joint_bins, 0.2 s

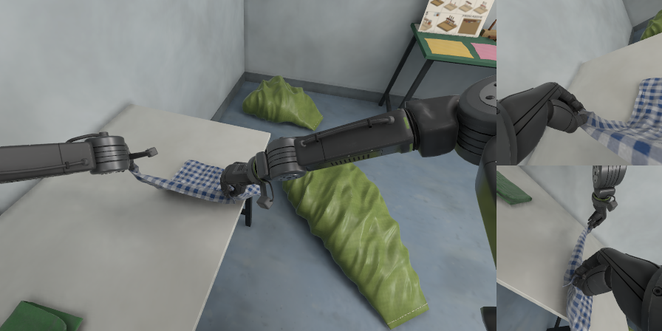R joints 100 26 -121 111 61 -23 38, 452 40 982, 4 9 -99, 38 92 10, 0, tips 12 43 101, 18 48 106, 3 48 106, -11 40 102, -24 42 92. L joints 101 59 -124 111 36 -68 104, 546 330 981, 12 8 -99, -84 -53 -14, 0, tips 14 -37 102, 17 -48 106, 4 -45 103, -11 -42 103, -23 -43 92. Torso joints 793. Base. Head 0 49. Camera 133 1 1460, 66 0 -75, 0 -100 0

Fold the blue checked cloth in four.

118 129 134 135 111 118 138 0 128 128 128 128 128 128 128 128 128 128 128 128 128 128 128 124 134 127 136 123 125 133 0 128 128 128 128 128 128 128 128 128 128 128 128 128 128 128 128 128 128 128 128 128
